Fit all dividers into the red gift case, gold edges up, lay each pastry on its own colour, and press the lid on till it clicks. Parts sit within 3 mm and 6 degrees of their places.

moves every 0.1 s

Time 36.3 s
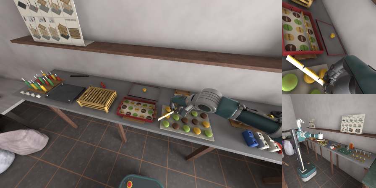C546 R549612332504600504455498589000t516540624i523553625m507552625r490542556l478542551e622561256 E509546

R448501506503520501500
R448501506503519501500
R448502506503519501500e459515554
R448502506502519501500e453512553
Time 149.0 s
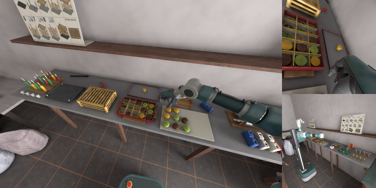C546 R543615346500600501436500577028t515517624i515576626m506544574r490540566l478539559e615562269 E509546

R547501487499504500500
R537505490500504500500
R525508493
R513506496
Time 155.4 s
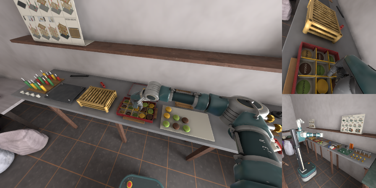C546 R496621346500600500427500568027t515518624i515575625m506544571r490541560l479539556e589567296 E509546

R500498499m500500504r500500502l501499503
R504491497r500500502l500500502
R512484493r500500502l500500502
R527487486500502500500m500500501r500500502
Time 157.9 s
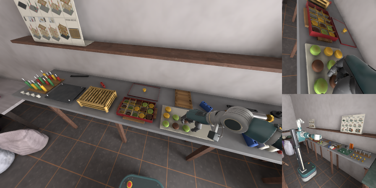C545 R567620311500600500439500579027t515517624i515576625m506543574r490540566l479539559e627555227 E509546

R498514499
R499513498
R498508498
hold
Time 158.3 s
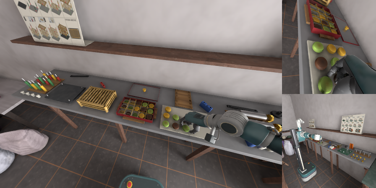C545 R567624311499600500440500580027t515517624i515576625m506543574r490540566l479539559e627556227 E509546

hold
R499499499
Rt500503500i499497500
Rt500505500i499495500
Ri500495500
Rt500504500i500495500
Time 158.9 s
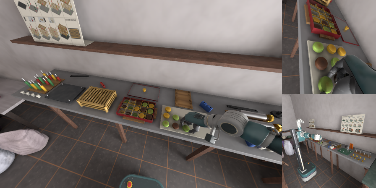C545 R567624311499600500440500580022t515521624i515572626m506543574r490540566l479539559e627556227 E509546

Rt500504500
Rt500503499i500496499
Rt501505499i501493498m500500497r500500497l500500498
R499497500
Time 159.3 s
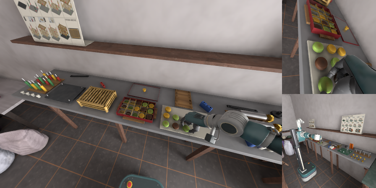C545 R567624311499600500440500580019t515522624i515569625m506544573r490540565l479539558e627556227 E509546

R499494500t501507499i501493499m500500497r500500497l501500497
R498488499m500500497r500500497
R495484500t500507499m500500497l501500498
R481483505500499500500m500500497r500500497l500500498
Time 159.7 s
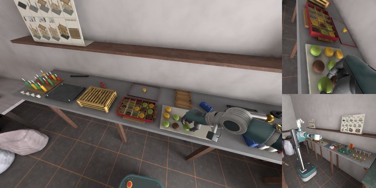C545 R565619312499600500440499580018t515523624i515568625m506544569r490540561l479539556e627556227 E509546

R465485511500498500500e499501531
R453490515500497499500m500500497r500501498l500501498e495506546
R448495517500496499500e491509553
R445499516500496500500e486510556
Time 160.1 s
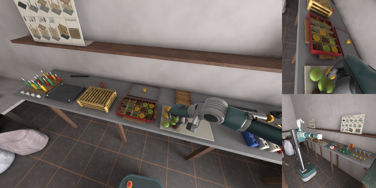C546 R545616318500600499436500577018t515523624i515568625m506544566r490541559l479540554e625559245 E509546

R445499516500497500500e482508556
R445499516501497500500t501507499m500501500r500501499e477508555
R445499516501496500500
R445499516500496500500
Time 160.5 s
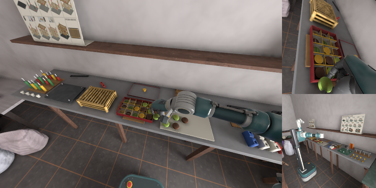C546 R522615326500600499432501573017t515524624i515568625m506544566r490541559l479540553e615562271 E509546

R445499516500496500500
R445499516501496500500
R447500515501497500500e460503539
R457505512501497500500
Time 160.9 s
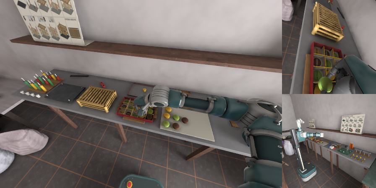C546 R499615333501600499428501569017t515525624i515568625m506544566r490542558l479540553e598564290 E509546

R469508509
R484507504500499501500
R494502500
R499500499
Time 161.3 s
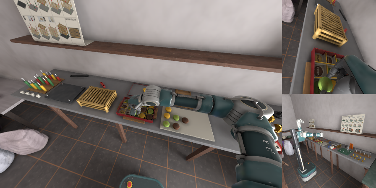C546 R494617335500600499427500568017t515525624i515568625m506544566r490542558l479540553e591566295 E509546

hold
hold
R499503500
R498506500
R498507499
